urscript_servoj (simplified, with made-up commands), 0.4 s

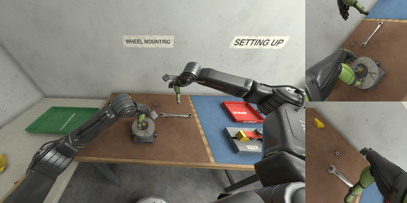R joints 93 57 -86 103 -117 74 -124, 554 -278 1058, 0 0 -100, 99 -12 0, 96, tips 15 -34 109, 21 127 109, 4 128 110, -13 129 106, -30 123 87. L joints 60 11 -59 108 40 -93 39, 446 -66 1010, 0 1 -100, -81 59 0, 73, tips 15 -3 125, 21 -91 126, 4 -90 126, -13 -91 122, -27 -91 108. Torso joints 454. Base. Head -15 40. Camera 106 -24 1432, 74 -20 -65, -26 -97 0
right: servoj([1.6285, 0.9952, -1.5059, 1.7940, -2.0378, 1.2869, -2.1726])
right: rq_move(0)
right: set_thumb([0.015, -0.034, 0.109])
right: set_index([0.021, 0.127, 0.109])
right: set_middle([0.004, 0.128, 0.110])
right: set_ring([-0.013, 0.129, 0.106])
right: set_little([-0.030, 0.123, 0.087])
left: servoj([1.0539, 0.1839, -1.0255, 1.8921, 0.7013, -1.6272, 0.6779])
left: rq_move(62)
left: set_thumb([0.015, -0.003, 0.125])
left: set_index([0.021, -0.091, 0.126])
left: set_middle([0.004, -0.090, 0.126])
left: set_ring([-0.013, -0.091, 0.122])
left: set_little([-0.027, -0.091, 0.108])
set_torso([0.454])
set_base([0.000, 0.000, 0.0000])
set_head([-0.2613, 0.6982])

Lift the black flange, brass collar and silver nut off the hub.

right: set_thumb([0.015, -0.035, 0.108])
right: set_middle([0.004, 0.127, 0.111])
right: set_little([-0.030, 0.123, 0.086])
left: servoj([1.0025, 0.2021, -1.0573, 1.8883, 0.6558, -1.5746, 0.6722])
left: set_ring([-0.013, -0.091, 0.121])
left: set_little([-0.027, -0.092, 0.108])
set_base([0.000, 0.000, 0.0003])
